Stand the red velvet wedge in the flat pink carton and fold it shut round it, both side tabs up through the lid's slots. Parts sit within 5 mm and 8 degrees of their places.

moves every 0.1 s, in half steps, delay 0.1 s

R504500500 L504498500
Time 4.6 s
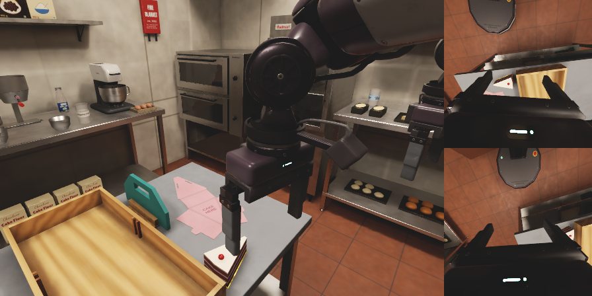C525 R596560355500600500420500441110e674476370 L515563314500600500419500441110e537486241

B501499501
B502495505
R503498501 B504490511
L504498502 B506484516
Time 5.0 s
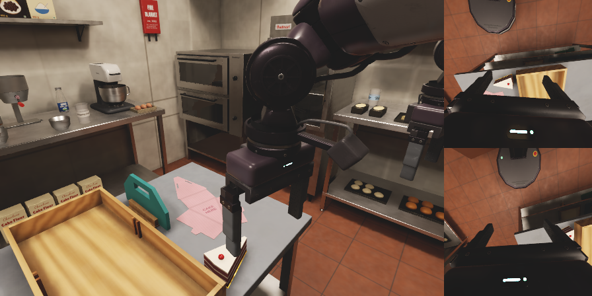C525 R596560355500600500420500440110e674476371 L515563313500600500420500440110e538486241

B509479521
B511475526
B514470531
B516466536
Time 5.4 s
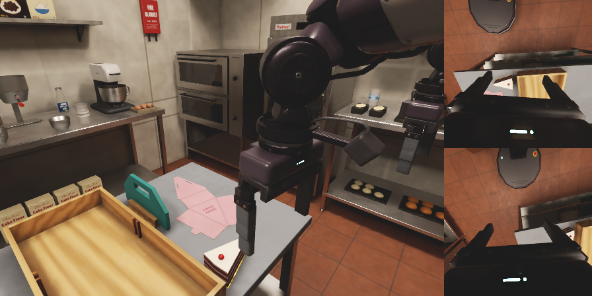C525 R597560362500600500425500434110e674476382 L519563315500600500424500434110e546486244

B517462541
B519458545
B521454548
L506498501 B523451552
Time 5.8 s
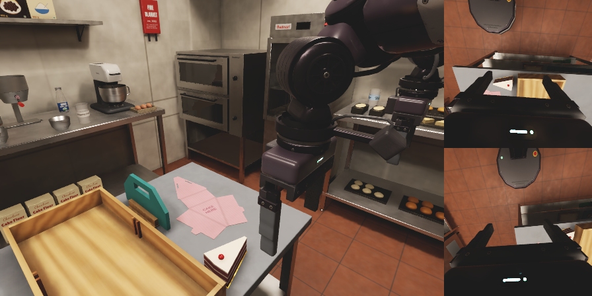C525 R596560373500600500434500425110e670476402 L525563316500600500434500425110e560486249

B524448555
B526445559
B528443561
B529441564
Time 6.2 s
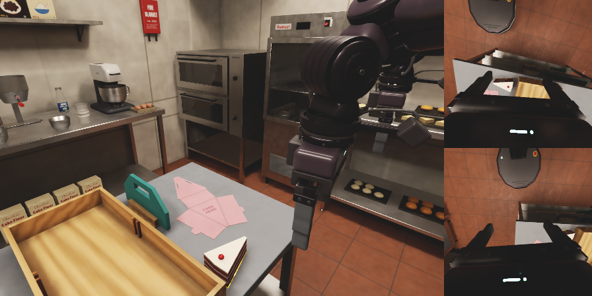C525 R594560389500600500448500414110e662476429 L534563320500600500448500415110e579486260

B530439566
R503500501 B530437567
B531436568
B531435569
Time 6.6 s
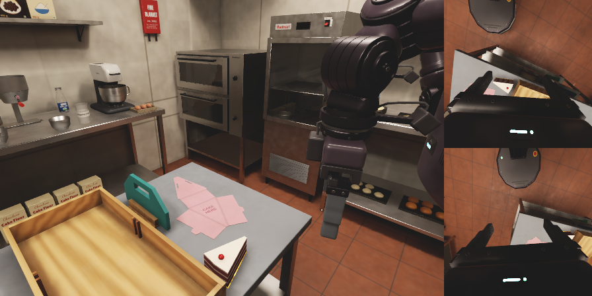C525 R587560406500600500467500406110e645476459 L542563327500600500466500406110e599486277

B532435570
B532435570
B532435570
B531436568
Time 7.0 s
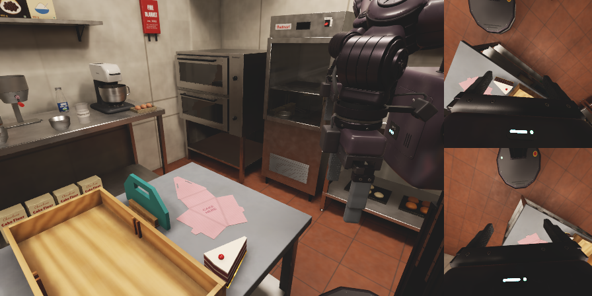C525 R576560422500600500488500401110e622476486 L550563335500600500488500401110e616486298

B530437567
B530439565
B529440564
B527443561
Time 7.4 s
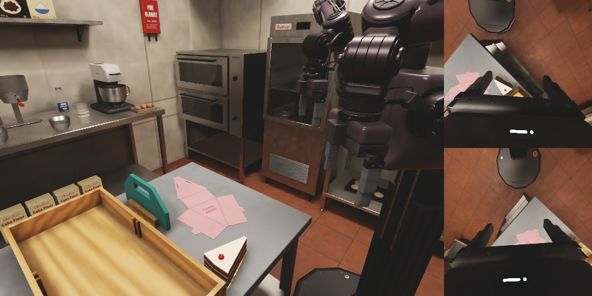C525 R563560436500600500509500400110e594476508 L555563345500600500508500400110e628486323

B526445559
B525448556
B523451552
B521454548
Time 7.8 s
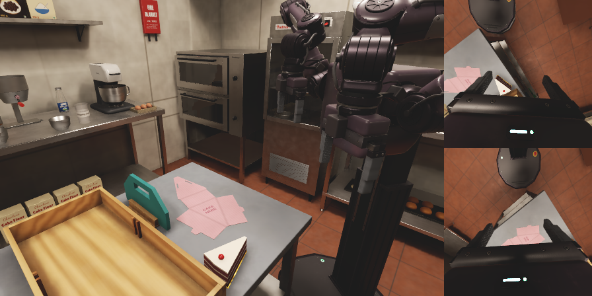C525 R549560445500600500526500404110e566476521 L558563354500600500526500403110e634486345

B519458544
B517462541
B515466536
B513471531
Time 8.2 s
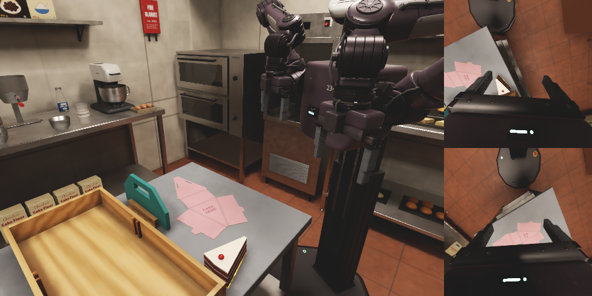C525 R538560450500600500539500408110e544476528 L559563361500600500539500408110e635487363

B511475526
B509480522
B507484517
B505489511
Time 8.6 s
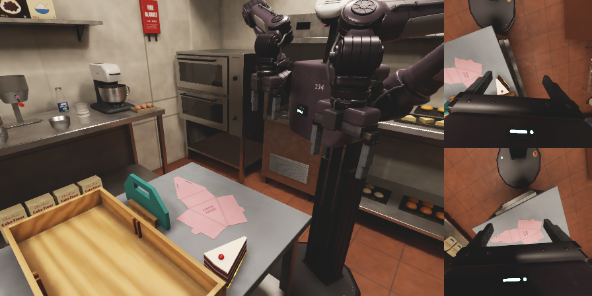C525 R532560452500600500546500411110e530476531 L559563365500600500546500411110e635487374

B502495505
hold
hold
hold
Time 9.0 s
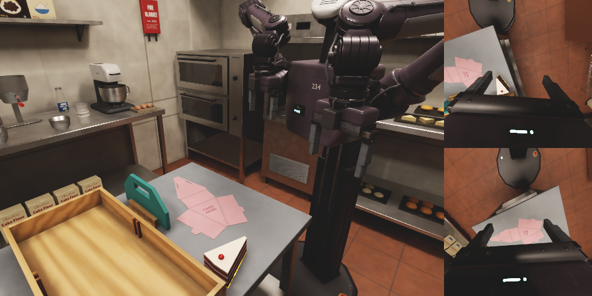C525 R531560452500600500547500412110e527476531 L559563365500600500547500412110e635487377

hold
hold
hold
hold
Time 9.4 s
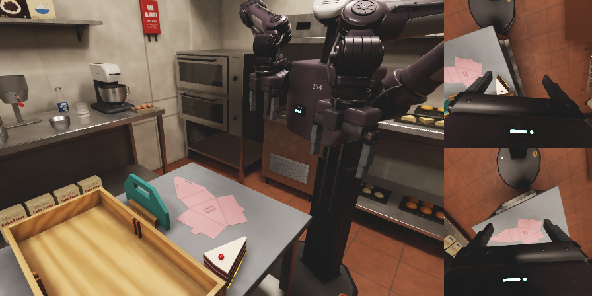C525 R531560452500600500547500412110e527476531 L559563365500600500547500412110e635486377

hold
hold
hold
L501498502501500502500
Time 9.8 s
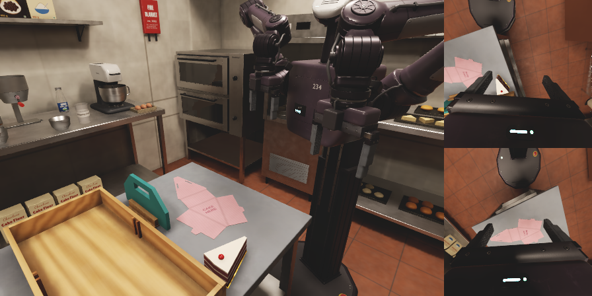C525 R531560452500600500547500412110e527476531 L559563365500600500547500412110e635486377

L500498500502500503500
L502496499503502505500
L504496495505502508500e516508499
L506496494506502510500
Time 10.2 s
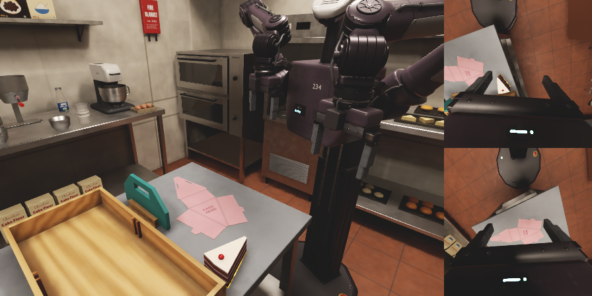C525 R531560452500600500547500412110e527476531 L559563365498600502546503411110e636488376

L503496493509502513500e527518494
L502498492510504515500
L500498493511506517500e532528491
L498500494513508520500e535532492
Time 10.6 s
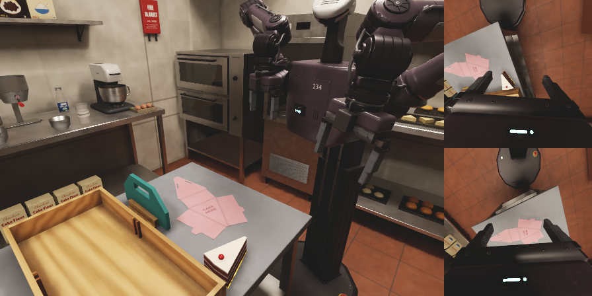C525 R531560452500600500547500412110e527476531 L560562362487599510543515411110e643492375

L497500495515508524500
L494500499514510526500e538544485
L491502501513514527500
L484502505514516529500
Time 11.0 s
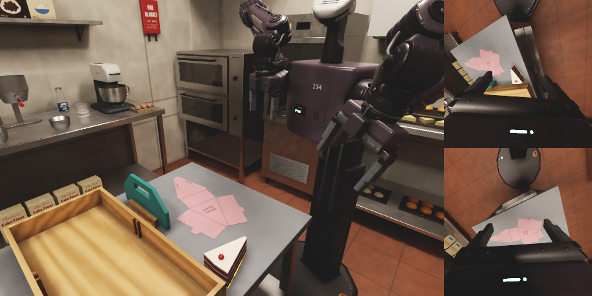C525 R531560452500600500547500412110e527476531 L559563361470593522532532411110e652501373

L478502510515518531500
L474502514514520534500
L468502520514522536500
L462500529512526537500e504566476
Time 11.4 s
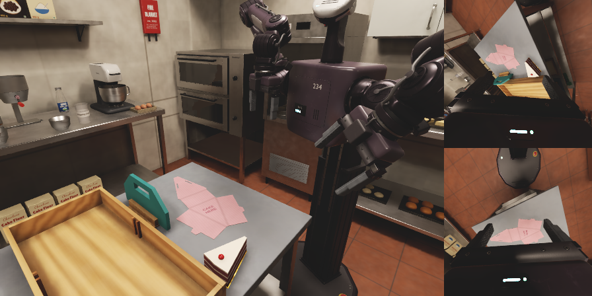C525 R531560452500600500547500412110e527476531 L554564362454581536512546412110e658514368

L458498534510528538500e494568473
L454502536506532539500e480570468
L452510540499534536500e469568463
L450520544494538535500e454564461
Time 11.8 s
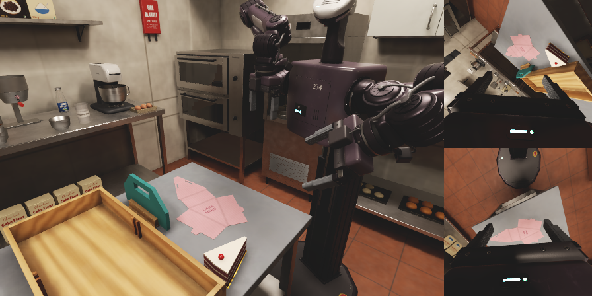C525 R531560452500600500547500412110e527476531 L543564369443561555473550418110e657529362

L450526551488542534500e442552461
L449530558483544530500
L451530565479546530500e425534465
L456532568476548529500e422518471
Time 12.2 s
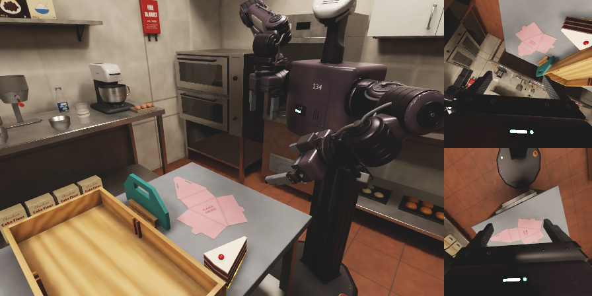C525 R531560452500600500547500412110e527476531 L531571381450553568437531429110e645541354

L459530566471548528500e418502476
L465532565467550526500e413490479
L472532560465552523500e409480484
L477532550464550521500e415470490
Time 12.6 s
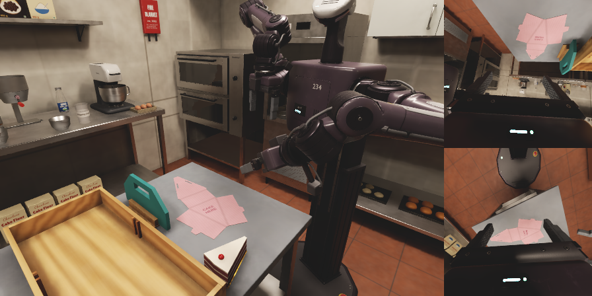C525 R531560452500600500547500412110e527476531 L523578395465561572411502455110e627543348

L484532539462550519500e421460498
L491532527461550518500e427452504
L494530513460548516500e434442511
L497528499459544514500e443436518
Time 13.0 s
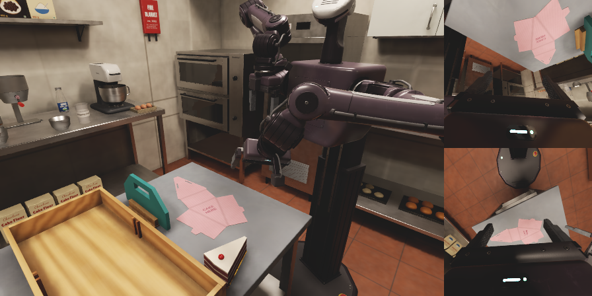C525 R531560452500600500547500412110e527476531 L519586402482577562402481496110e609534347

L499524487460542511500e449440521
L499518477460540509500e454442525
L500512467461536506500e461442528
L503506460464532504500e469442529
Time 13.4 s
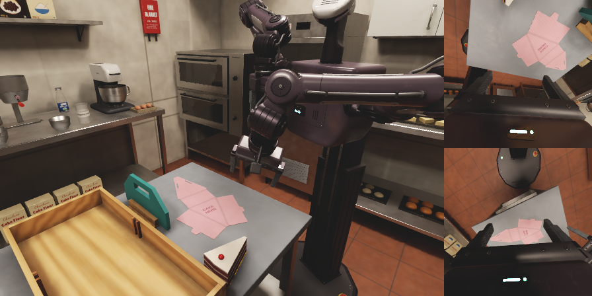C525 R531560452500600500547500412110e527476531 L518591397492591540408478533110e599521352

L504500457466530503500e473446529
L503496456468526502500e476452529
L504492457471522499500e481458529
L506490461476518499500e486464526
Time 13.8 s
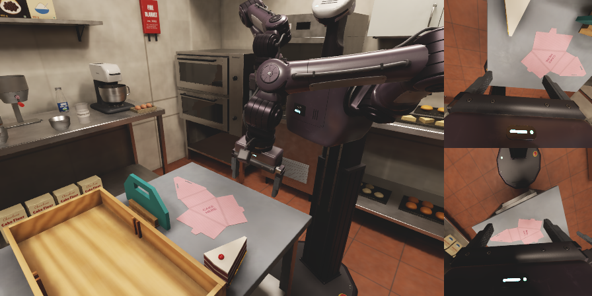C525 R531560452500600500547500412110e527476531 L519591387497598517418488557110e593509358

L505488466480514499500e489468524
L505488471483512499500e490474521
L505490478487508499500e491482515
L503492486492504498500
